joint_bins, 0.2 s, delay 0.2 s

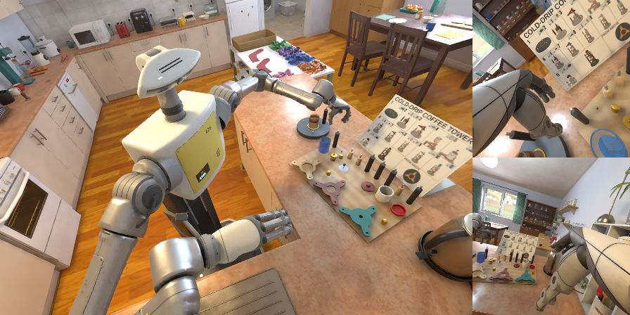R joints 11 71 10 138 -88 45 -157, 410 -167 417, 18 61 -77, 74 43 52, 104, tips 9 -10 133, 25 112 135, 7 113 135, -11 113 131. L joints -13 75 1 112 40 -66 64, 491 651 167, 0 1 -100, -78 -62 0, 55, tips 13 -15 134, 26 -86 135, 7 -86 135, -11 -43 71. Torso joints 882. Base. Camera 529 -396 927, -40 58 -71, 88 45 -13

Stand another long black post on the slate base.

128 128 128 128 128 128 128 255 128 128 128 128 128 128 128 128 128 128 128 128 130 126 125 128 126 127 129 135 128 128 128 128 128 128 128 128 128 128 128 128 128 128 128 128
